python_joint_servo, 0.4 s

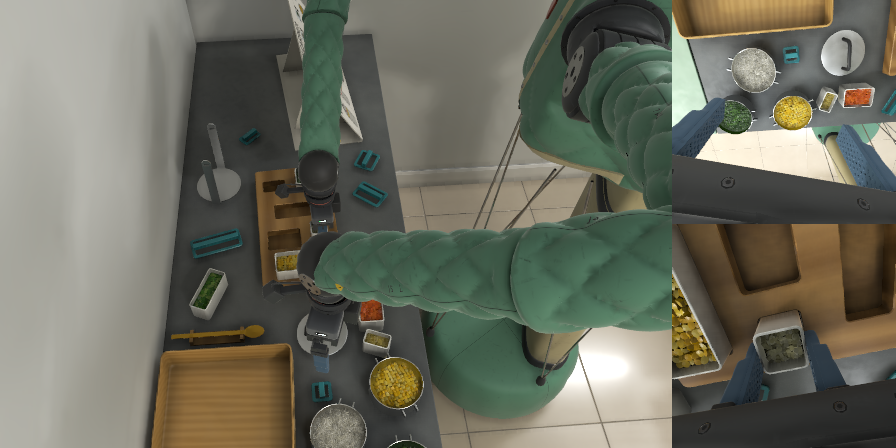R joints 79 1 -118 96 -106 63 -100, 555 223 859, 0 0 -100, 36 -93 0, 39. L joints 7 120 -40 130 96 -48 25, 432 606 1126, 0 0 -100, 0 -100 0, 110. Torso joints 874. Base. Camera 317 1024 2017, 14 -57 -81, -97 -24 -1
right.servo_j([1.382, 0.025, -2.066, 1.679, -1.844, 1.103, -1.739])
right.gripper.move(0.039)
left.servo_j([0.121, 2.088, -0.697, 2.269, 1.672, -0.834, 0.442])
left.gripper.move(0.110)
torso.move(0.874)
base.move(0.000, 0.000, 0.000)

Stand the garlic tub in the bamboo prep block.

right.servo_j([1.373, 0.023, -2.071, 1.672, -1.852, 1.097, -1.739])
right.gripper.move(0.033)
